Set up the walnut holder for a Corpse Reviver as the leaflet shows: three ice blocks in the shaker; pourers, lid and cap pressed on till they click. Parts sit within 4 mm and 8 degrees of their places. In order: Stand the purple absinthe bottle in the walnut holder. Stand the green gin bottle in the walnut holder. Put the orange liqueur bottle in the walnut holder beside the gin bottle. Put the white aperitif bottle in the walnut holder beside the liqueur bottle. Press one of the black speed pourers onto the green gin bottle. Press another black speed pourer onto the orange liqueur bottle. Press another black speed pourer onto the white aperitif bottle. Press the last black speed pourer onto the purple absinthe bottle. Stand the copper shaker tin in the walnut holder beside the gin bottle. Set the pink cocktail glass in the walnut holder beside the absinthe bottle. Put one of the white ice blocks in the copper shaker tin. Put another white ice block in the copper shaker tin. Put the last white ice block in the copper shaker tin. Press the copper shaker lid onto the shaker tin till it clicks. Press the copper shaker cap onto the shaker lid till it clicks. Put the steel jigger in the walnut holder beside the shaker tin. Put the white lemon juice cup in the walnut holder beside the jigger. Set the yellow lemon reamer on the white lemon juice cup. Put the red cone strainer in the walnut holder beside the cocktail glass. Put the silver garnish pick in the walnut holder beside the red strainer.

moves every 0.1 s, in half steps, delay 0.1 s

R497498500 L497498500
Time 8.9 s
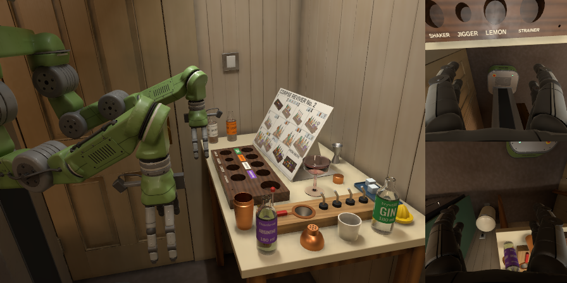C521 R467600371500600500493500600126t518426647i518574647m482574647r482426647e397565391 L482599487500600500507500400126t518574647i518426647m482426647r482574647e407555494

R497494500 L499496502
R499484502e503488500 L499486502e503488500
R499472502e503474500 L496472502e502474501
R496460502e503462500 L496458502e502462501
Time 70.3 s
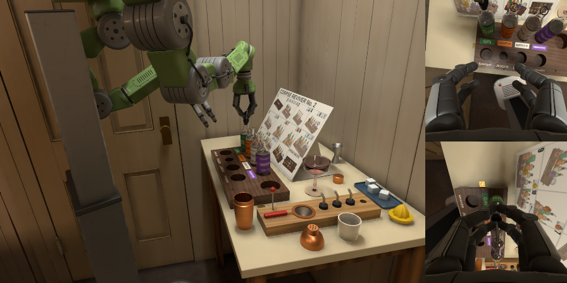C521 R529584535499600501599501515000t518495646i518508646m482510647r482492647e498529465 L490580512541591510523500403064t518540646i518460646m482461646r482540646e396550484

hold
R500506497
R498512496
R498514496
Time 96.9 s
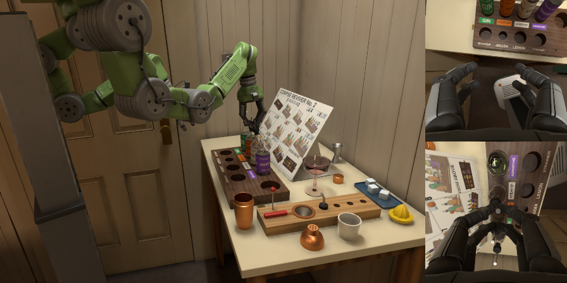C521 R534583498506600501401506486002t518492647i518510647m482506646r482494646e483546441 L469580507541591509522500403064t518540646i518460646m482461646r482540646e374550478

R507504498
R503504497
R497502497500500500500
hold
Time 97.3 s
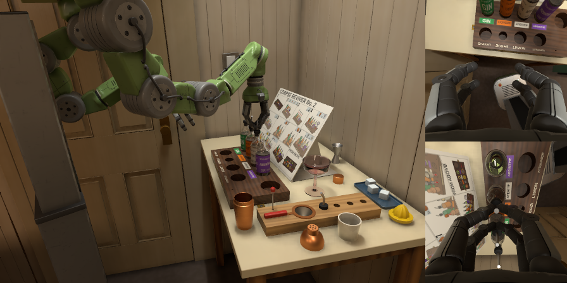C521 R535585498499600501401500486002t518492647i518510647m482506646r482494646e486543442 L469580506541591509522500403064t518540646i518460646m482461646r482540646e374550478

hold
hold
R498506499
R498512499
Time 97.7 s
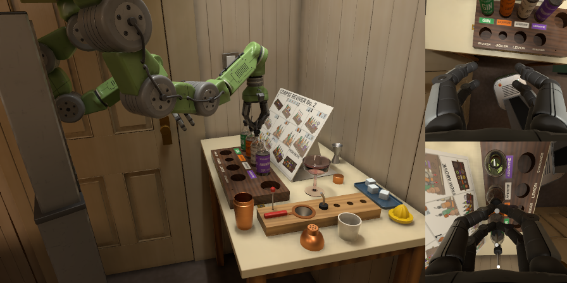C521 R535585498499600500401500486002t518492647i518510647m482506646r482494646e486544442 L469580506541591509522500403064t518540646i518460646m482461646r482540646e374550478

R498514499
R497516497
R497520497
R498524499
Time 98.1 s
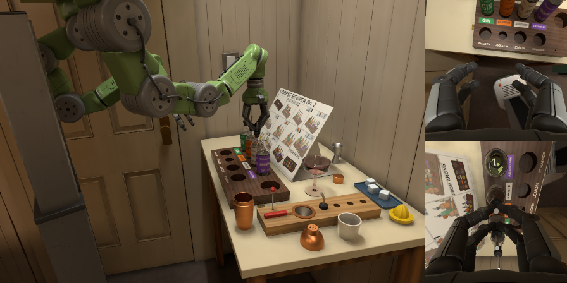C521 R535586498500600501401500486002t518492646i518510646m482506646r482494646e486544442 L468580506541591510522500403064t518540646i518460646m482461646r482540646e374550478

R498530499
R497536497
R497536497
hold
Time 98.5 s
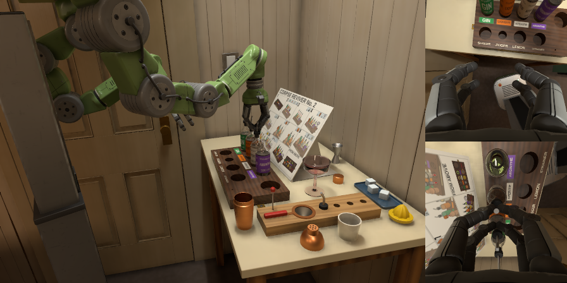C521 R536587498501600500401501486002t519493646i518510645m482506646r482494646e486545442 L468580506541591510522500403064t518540646i518460646m482461646r482540646e374550478

hold
R496522499
R497512497t500504499i500492498m500495498r500505498
R497502497502502504500t500502499i500498499m500498499r500502499
R497496497t500500499i500501500m500501500r500499500
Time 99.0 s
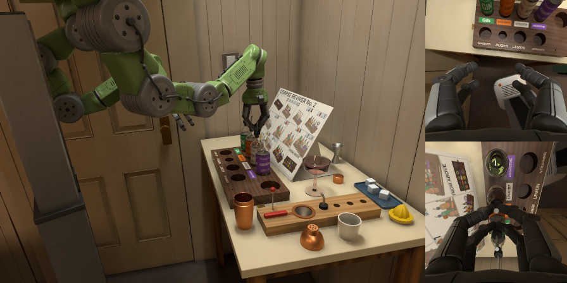C521 R535587498500600500401500486002t519492646i518510646m482506646r482494646e486544442 L469580506541591510522500403064t518540646i518460646m482461646r482540646e374550478

R496494499502502501500t500499500i500501500
Rt500498500i500502500m500502500r500498500
R497496497503502500500t500498500i500502500m500503500r500497500
Rt500494500i500506500m500508500r500493500
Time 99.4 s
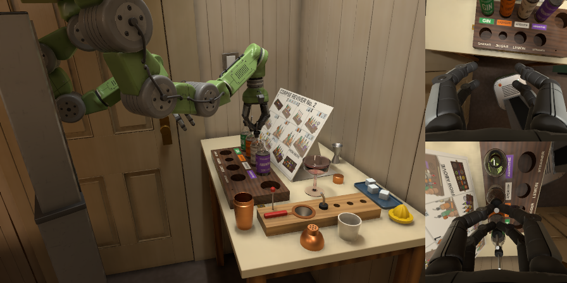C521 R535586498499600500401499487006t519490646i518512646m482507646r482492646e486544442 L469580507541591509522500403064t518540646i518460646m482461646r482540646e374550478

R501484498500500497500t500489500i500510500m500512500r500489500
R503468497498498496500i500508500m500511500r500490500
R501450486500500497500t500494500i500504500
R497442469500508500500t500501500i500498500m500501500r500499500
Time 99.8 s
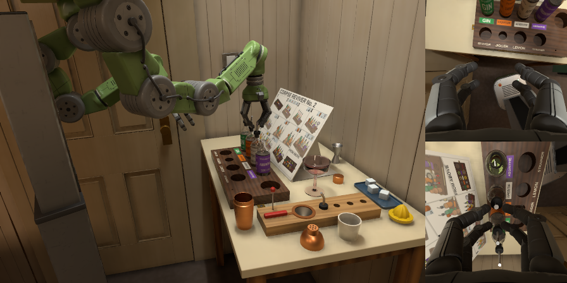C521 R536581498501600500401501487025t519479646i518521646m482518646r482482646e486541442 L469580506541591509522500403064t518540646i518460646m482461646r482540646e374550478

R496446435500524500500t500503500
R498460403499540502500
R505482383499554502500r500501501
R517504377499564502500
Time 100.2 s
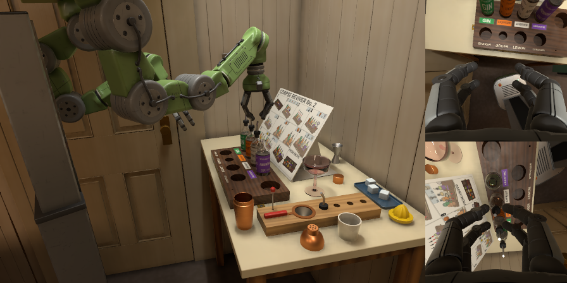C521 R536571483502600500400502508021t519482646i518518646m482518646r482482646e482536430 L469580507541591509522500403064t518540646i518460646m482461646r482540646e374550478

R532528384500568503500m500500501
R547546394499570502500
R554558402499568502500
R554560405499566502500
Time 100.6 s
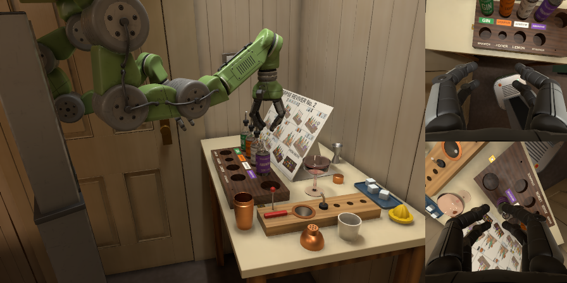C521 R543578459500600500417500555020t519482646i518518646m482519647r482482647e481541419 L469580506541591509522500403064t518540646i518460646m482461646r482540646e374550478

R551560405500566500500
R548560402498566499500
R548560402498566499500
R549560404498562499500
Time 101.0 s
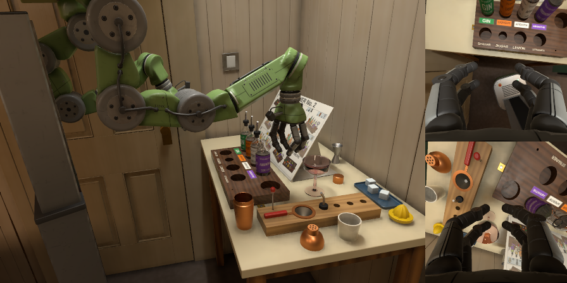C521 R553590441499600500447499585020t519482646i518518646m482519647r482482647e484545414 L469580506541591509522500403064t518540646i518460646m482461646r482540646e374550478

R549558411498550499500
R544550420500536497500
R535538438500520497500
R521526458500508497500
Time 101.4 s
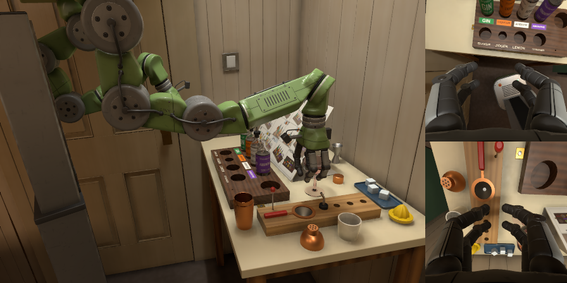C521 R564602422499600500482499598020t519482646i518518646m482518647r482482647e489548408 L469580506541591509522500403064t518540646i518460646m482461646r482540646e374550478

R508510481
R499500494498500499500
R497498500
hold
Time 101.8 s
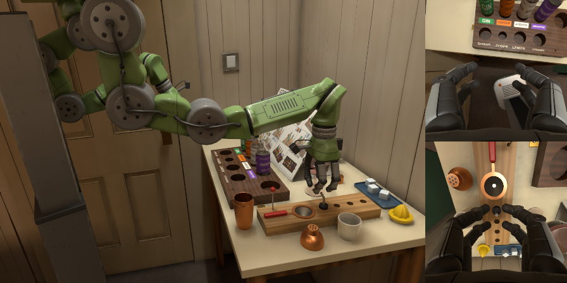C521 R567606416500600500486500599020t519482646i518518646m482518647r482482647e491549407 L469580506541591510522500403064t518540646i518460646m482461646r482540646e374550478

R499500502
R499510502
R499520502
R499532502
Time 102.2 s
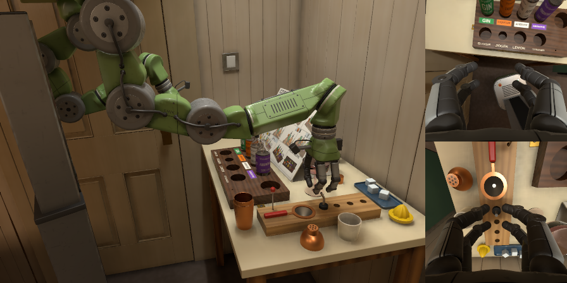C521 R567607416500600500486500599020t519482646i518518646m482518647r482482647e491550407 L469580506541591509522500403064t518540646i518460646m482461646r482540646e374550478

R499538502
R499538502500500497500
R498534499t500502501i500499501m500496500r500503500
R497526500t500504501i500496501m500494500r500506500
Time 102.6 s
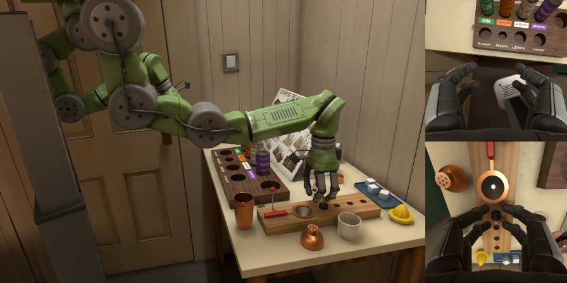C521 R568616417500600500486500599020t519482646i518518646m482518647r482482647e491553407 L469580506541591510522500403064t518540646i518460646m482461646r482540646e374550478

R497516500t500505500
R497506500t500506500i500495500m500494500r500506500
Rt500506500i500494500m500494500r500506500
Rt500505500i500494500m500494500r500506500
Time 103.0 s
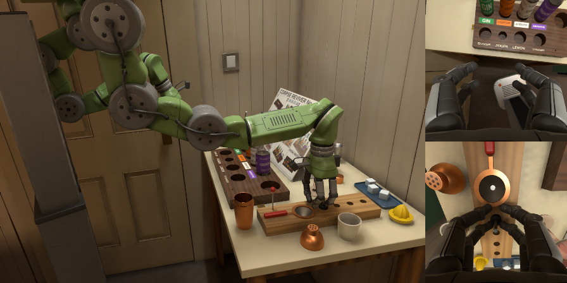C521 R568619417500600500486500599010t519488647i518514647m482512647r482488647e491554407 L469580506541591510522500403064t518540646i518460646m482461646r482540646e374550478

Rt500506500i500494500m500494500r500506500
Rt500505499i500494499m500499499r500501499
R498496499t500502499i500497499m500495498r500505498
R498486499t500504497i500493496m500490495r500510495
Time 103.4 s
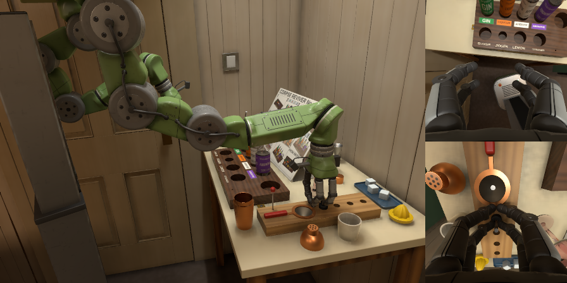C521 R568619417501600500486500599000t519494647i518508647m482510648r482490648e491554407 L469580506541591510522500403064t518540646i518460646m482461646r482540646e374550478

R497472500t500502499i500496498m500492497r500508497
R494458508500498500500t500502499
R489446517500490500500
R478434536496470499500
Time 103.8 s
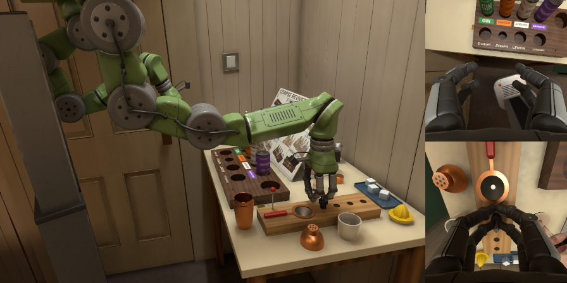C521 R567612418501600500484500599000t519494646i518507646m482509647r482491647e490552407 L469580506541591510522500403064t518540646i518460646m482461646r482540646e374550478

R468428556491450498500
R462428567490438497500
R459434573490430497500
R457440576491426495500
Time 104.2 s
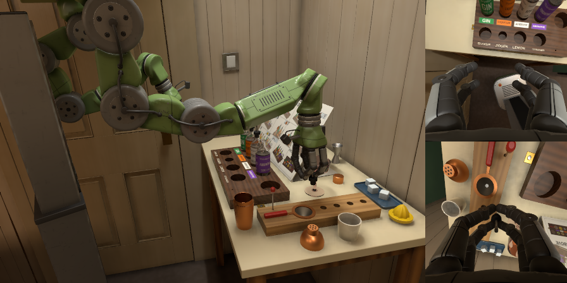C521 R561597429504600495449507586000t519494646i518507646m482509647r482491647e484549412 L469580506541591510522500403064t518540646i518460646m482461646r482540646e374550478

R457444576492426494500
R457448576493426492500
R454454576493426492500
R453458578495426491500
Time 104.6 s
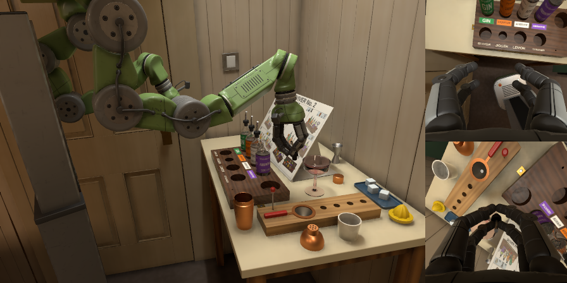C521 R552586446514599493413515546000t519494646i518507646m482509647r482491647e478549417 L469580506541591510522500403064t518540646i518460646m482461646r482540646e374550478

R453464578498426490500e476514517 Le500500500
R450474578499434492500
R451484576501446493500
R459496560501466496500
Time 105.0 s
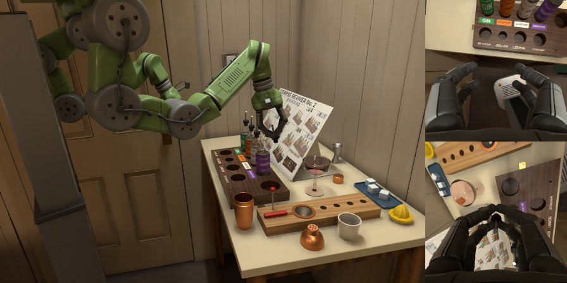C521 R542579463523597500403523497000t519494646i518507646m482509647r482491647e472551420 L469580506541591509522500403064t518540646i518460646m482461646r482540646e374550478

R472502541501484498500
R485504521
hold
hold
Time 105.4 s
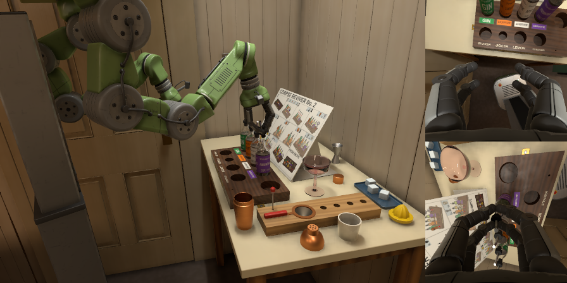C521 R537580471524597503404524486000t519494646i518507646m482509647r482491647e471552421 L469580506541591509522500403064t518540646i518460646m482461646r482540646e374550478

hold
hold
R498504496
R498512496
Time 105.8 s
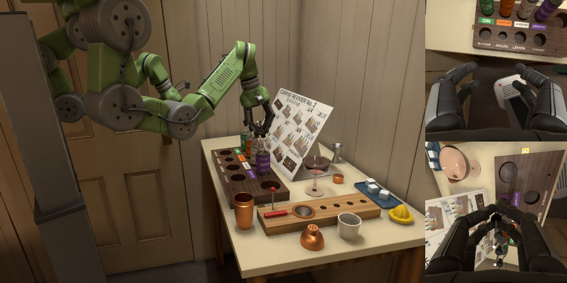C521 R537580471524597504404524486000t519494646i518507646m482509647r482491647e471552421 L469580506541591509522500403064t518540646i518460646m482461646r482540646e374550478

R498514496
R497510497
R494506498
R491502498
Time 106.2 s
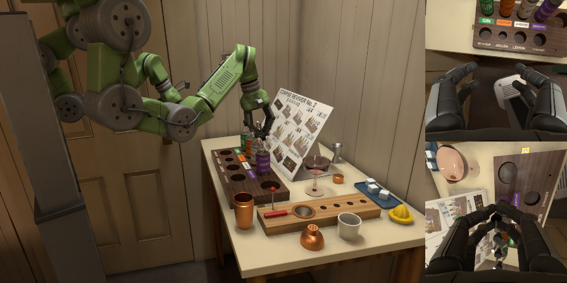C521 R537582470524597503404524486000t519494646i518507646m482509647r482491647e470554420 L469580506541591509522500403064t518540646i518460646m482461646r482540646e374550478

R494500498501500506500
R498500499498500512500
R506500499498500519500
R510500500497500523500
